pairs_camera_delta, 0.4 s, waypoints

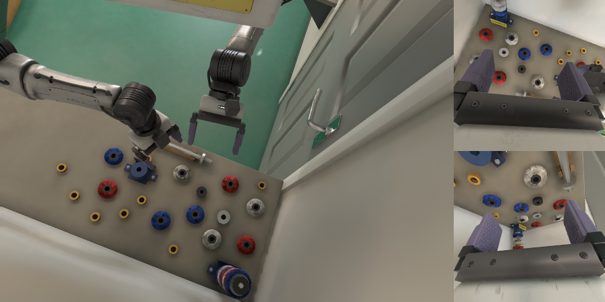R -174 -4 720, 14 55 82, 65 -68 34, 94. L -30 -17 621, -22 95 20, -97 -21 -6, 94. Base. Camera 841, 13 -35 -93

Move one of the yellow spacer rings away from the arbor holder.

R: position x=-13 y=-1 z=+18 rotation rx=+1.1 ry=+2.1 rz=+13.5 grip=-40 | L: position x=+0 y=+0 z=+0 | base forward=+1 left=+0 turn_left=+0.0
